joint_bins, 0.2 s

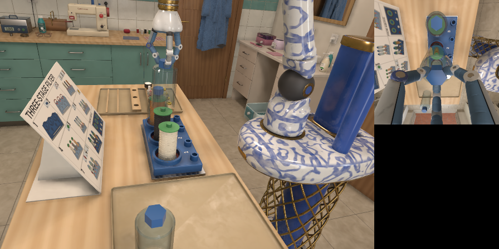R joints -11 14 -32 89 8 79 -170, 480 -112 333, 0 0 -100, -86 52 0, 30, tips 0 -23 145, 20 12 146, -20 12 146. Torso joints 592. Base. Camera 648 661 552, -28 -83 -49, -96 27 9

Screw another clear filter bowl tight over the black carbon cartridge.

128 128 128 131 128 124 128 27 128 128 128 128 128 128 128 128 128 128 128 128 128
